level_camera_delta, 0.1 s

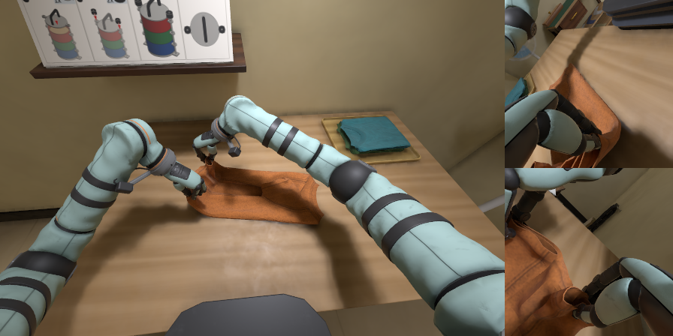R -132 447 374, -6 100 1, -99 -7 11, 1, tips 12 29 105, 18 43 105, 4 42 106. L -149 447 248, -7 100 0, -99 -7 8, 0, tips 11 -32 105, 16 -41 105, 3 -43 105. Base. Head -5 42. Camera 1311, 1 79 61, 100 -2 0

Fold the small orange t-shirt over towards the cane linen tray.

R513486499500499502499t501515495i499491496m500492496 L514486500500500502500t503484495i500510497m500503498 B500500500
